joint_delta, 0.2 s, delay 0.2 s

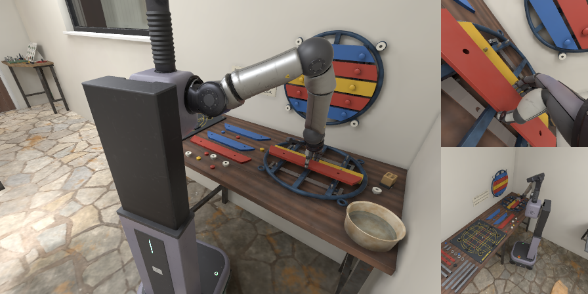R joints 169 58 -53 112 -50 14 -8, 329 -472 70, 0 0 -100, 97 -26 0, 53, tips 13 6 104, 18 72 105, 3 72 105, -10 72 102. Torso joints 833. Base. Camera -509 -429 594, 79 35 -51, 40 -92 0

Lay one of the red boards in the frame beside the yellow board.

R423492537494484543540485t500518498i500491499m500494499r500497500 T499 B500500500
